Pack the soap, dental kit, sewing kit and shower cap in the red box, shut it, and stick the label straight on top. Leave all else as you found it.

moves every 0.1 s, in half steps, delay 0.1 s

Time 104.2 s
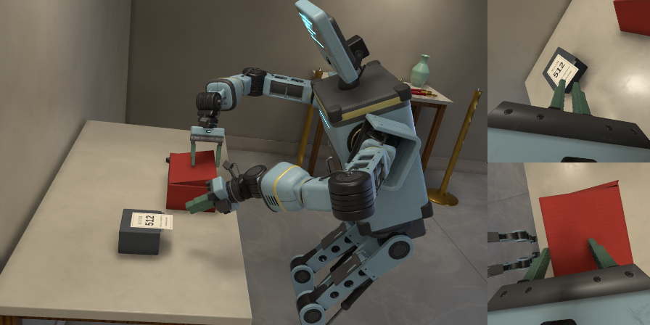C525 R493683622510590458401506489073e528627712 L482681545417555505552576539014e575624487

R502526500503500482500 L486512497470520501500e492504504
R502526500 L488514495472518501500
R502516500500502494500 L490510496478514501500
R502510500 L494506498484510501500
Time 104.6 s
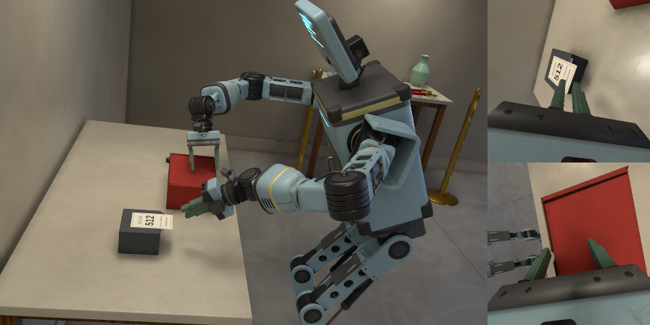C525 R493686622518590460402515489072e527630708 L480684544417556505556582513014e573625488

L496506500
L498502500498502500500
hold
hold
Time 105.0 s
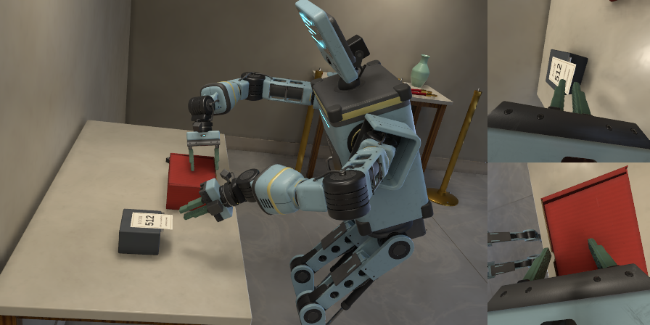C525 R493686622518589459402515489072e527631708 L479684544418556505557582507014e572624488

L484508495500498500525
L468516492
L464522494
L466522496500500498500
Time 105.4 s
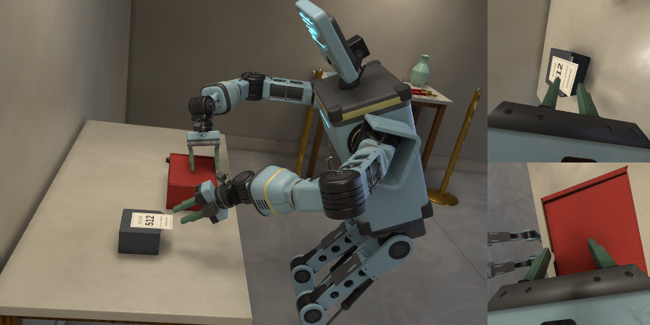C525 R493686622518589459402515489072e527631708 L475687543417556504556582507039e570625489

L470520499
L476516501
L486508501
hold
